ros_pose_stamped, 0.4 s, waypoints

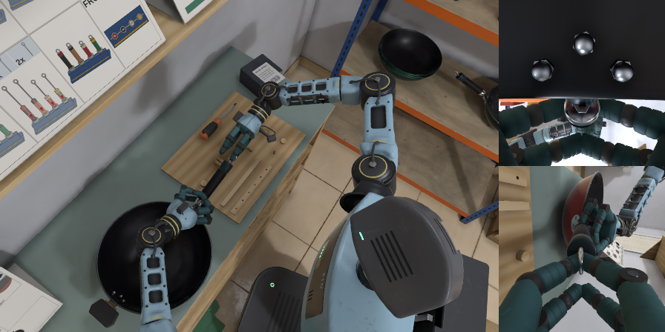R 448 -272 159, 25 92 -31, -4 33 94, 0, tips 18 -3 130, 19 2 130, -19 5 131, -19 -5 131. L 465 -136 114, -24 -90 -37, 97 -26 0, 19, tips 19 18 108, 19 -18 107, -19 -4 107, -19 4 106. Base. Camera 275 225 1090, 9 -46 -88, -93 -36 9
right_pose: {position: {x: 0.4475, y: -0.2722, z: 0.1586}, orientation: {x: 0.059, y: 0.806, z: 0.577, w: 0.114}}
right_gripper: {position: 0.0000}
right_thumb: {thumb_x: 0.0181, thumb_y: -0.0026, thumb_z: 0.1296}
right_index: {index_x: 0.0186, index_y: 0.0015, index_z: 0.1300}
right_middle: {middle_x: -0.0186, middle_y: 0.0050, middle_z: 0.1310}
right_ring: {ring_x: -0.0186, ring_y: -0.0055, ring_z: 0.1309}
left_pose: {position: {x: 0.4653, y: -0.1362, z: 0.1139}, orientation: {x: 0.658, y: 0.504, z: -0.445, w: 0.340}}
left_gripper: {position: 0.0194}
left_thumb: {thumb_x: 0.0186, thumb_y: 0.0178, thumb_z: 0.1076}
left_index: {index_x: 0.0186, index_y: -0.0179, index_z: 0.1074}
left_middle: {middle_x: -0.0186, middle_y: -0.0044, middle_z: 0.1065}
left_ring: {ring_x: -0.0186, ring_y: 0.0044, ring_z: 0.1060}
base: {forward: 0.0000, left: 0.0000, turn_left: 0.000}

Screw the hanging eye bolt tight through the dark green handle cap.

right_pose: {position: {x: 0.4391, y: -0.2748, z: 0.1431}, orientation: {x: 0.451, y: 0.671, z: 0.557, w: -0.188}}
right_thumb: {thumb_x: 0.0181, thumb_y: 0.0104, thumb_z: 0.1226}
right_index: {index_x: 0.0186, index_y: -0.0206, index_z: 0.1161}
right_middle: {middle_x: -0.0186, middle_y: -0.0200, middle_z: 0.1160}
right_ring: {ring_x: -0.0186, ring_y: 0.0197, ring_z: 0.1160}
left_pose: {position: {x: 0.4650, y: -0.1355, z: 0.1140}, orientation: {x: 0.658, y: 0.504, z: -0.445, w: 0.339}}
left_gripper: {position: 0.0051}
left_thumb: {thumb_x: 0.0186, thumb_y: 0.0007, thumb_z: 0.0946}
left_index: {index_x: 0.0186, index_y: 0.0070, index_z: 0.0805}
left_middle: {middle_x: -0.0186, middle_y: 0.0163, middle_z: 0.0834}
left_ring: {ring_x: -0.0186, ring_y: -0.0156, ring_z: 0.0831}
